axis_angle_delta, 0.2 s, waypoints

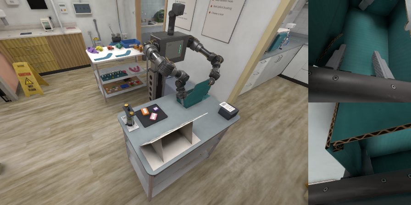R 524 -138 843, 45 1 -90, 0 100 0, 9. L 513 34 852, 0 -78 -63, -100 0 1, 58. Base. Camera 1121 -905 1659, -61 43 -66, 54 84 4

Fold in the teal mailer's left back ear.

right position: 0.0 0.1 -0.1; rotation: 0.01 -0.80 0.60 0.5; gripper: 0.0
left position: 0.4 -0.3 0.0; rotation: -0.80 -0.60 0.06 0.2; gripper: 5.8
base: 0.0 0.0 0.0
